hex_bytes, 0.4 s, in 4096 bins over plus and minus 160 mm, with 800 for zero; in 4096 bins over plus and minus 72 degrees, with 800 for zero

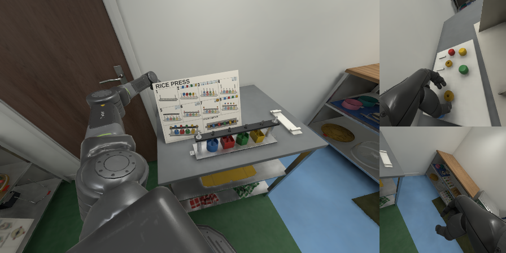R 569 196 -89, 0 100 0, 77 0 64, 12, tips 14 28 125, 15 66 126, 6 43 74, -10 41 66, -22 39 60. L -153 474 718, 0 100 0, -75 0 -66, 43, tips 15 -18 124, 24 -75 125, 6 -76 125, -10 -40 66, -22 -39 60. Base. Head 50 41. Camera 520, -5 70 71, 100 8 0

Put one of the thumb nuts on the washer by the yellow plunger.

800800800800800800E1080080080080080080080080080080080080080080080081180A8AE8008008008DE800800800800800800800800800800800800800800800800800800800800
